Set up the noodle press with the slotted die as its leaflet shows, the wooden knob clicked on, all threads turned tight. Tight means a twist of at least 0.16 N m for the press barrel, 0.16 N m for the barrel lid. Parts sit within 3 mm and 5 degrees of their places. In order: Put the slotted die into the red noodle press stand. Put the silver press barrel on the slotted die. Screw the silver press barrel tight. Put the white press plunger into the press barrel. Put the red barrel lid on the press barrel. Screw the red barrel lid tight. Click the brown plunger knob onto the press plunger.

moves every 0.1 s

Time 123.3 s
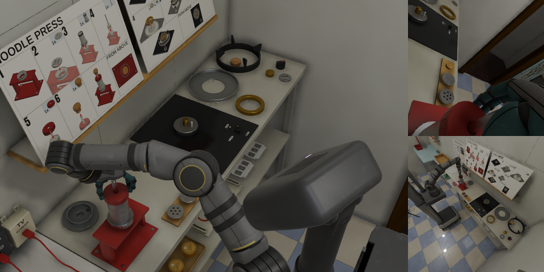C543 R444742454500600500590500544061t512503605i518575605m503576605e498691425

R501500501499476500500t500499500i500501500m500501500
R501500501499455501500
R501499501499442501500t499499500i500502500m500502500
R501499500500437500500t499499500i500503500m500503500
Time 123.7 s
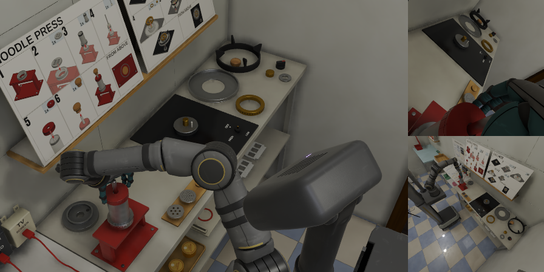C543 R444742455500600499552501585066t513499604i518577605m503578605e507684423

R500499500500436500500t499497500i500504500m500505500e549469477
R500500499500436500500t499497500i500505500m500505500
R501500499500437501500t499497500
R501501499500437501500t500499500e546490490
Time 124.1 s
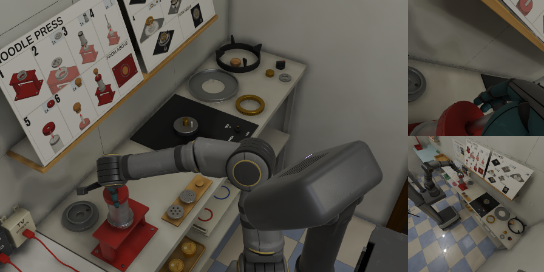C543 R444742454501600500474501596075t512495604i518583605m503583605e525674415

R500501499499437501500
R499499500499436501500
R500497501500436502500e549547563
R500497502500437502500
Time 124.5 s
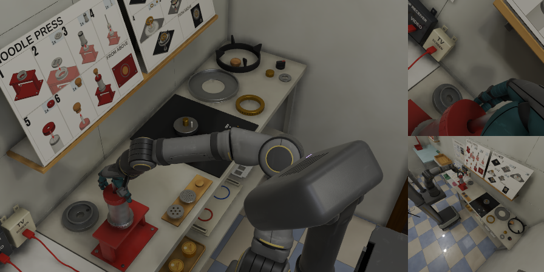C543 R444742454501600500411501546075t512496604i518583605m503583605e542680427

R500498502499437502500
R500500501499437501500
R500501500499437501500
R500501500499437501500e466536524
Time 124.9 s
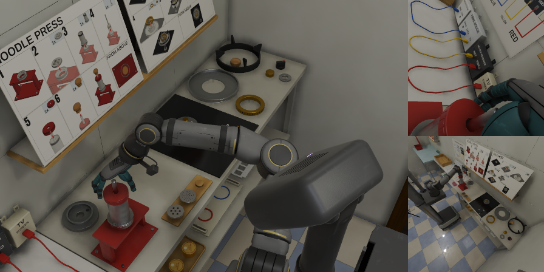C543 R444742454500600500405500468075t512496604i518583605m503583605e545705447

R500501500499437500500e454517512
R500499500499437500500e444509505
R499499500500437501500e437503498
R499499500500440501500t500503500i500498500m500497500e436498490
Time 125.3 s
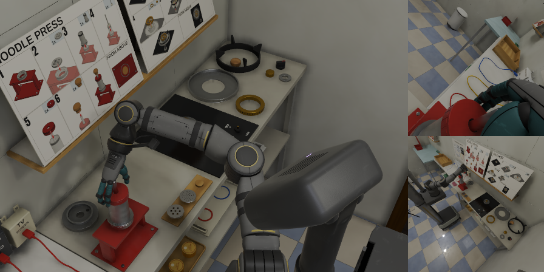C543 R444742454500600500459500409074t512496604i518583605m503583605e526711450

R499498500500458500500t500505500i500495500m500495500
R500498499500479500500t500505500e475496492
R501498500500493499500t500505500i500496500m500495500
R501499500500497499500t500505500i500496500m500495500
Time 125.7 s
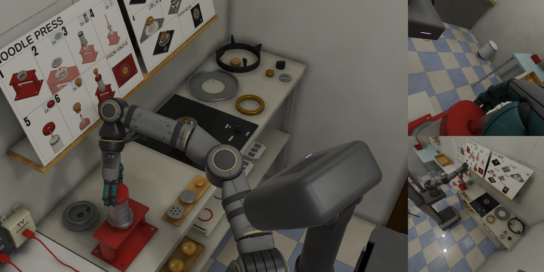C543 R444742454500600499487499401063t512502604i518578605m503578605e514709447

Rt500505500i500501500m501500500
R500500501501502500500t500502500i500499500m501499500
R500499501501522500500t500508501i500495501m500498500
R500499500500544500500t500512500i500490500m500495499
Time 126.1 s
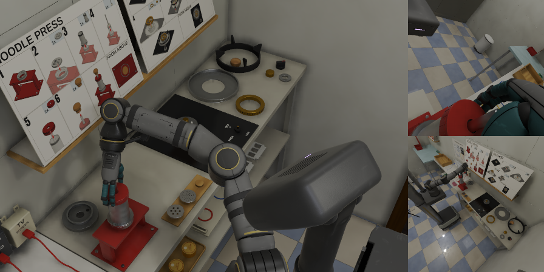C543 R444742454500600500472500404062t513504605i518578606m503578605e515709447

R501499500500559500500t501514500m500494500
R500499500499563500500i499490500
R499499500499564500500
R499499500499565501500
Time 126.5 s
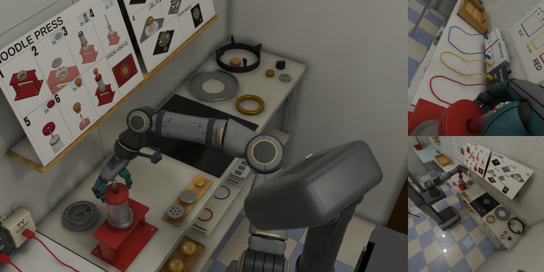C543 R444742454501600500411501454060t513504605i518577605m503577605e537698444

R499499500500565501500
R499500501500564501500
R499500501500564500500
R499501501500563500500
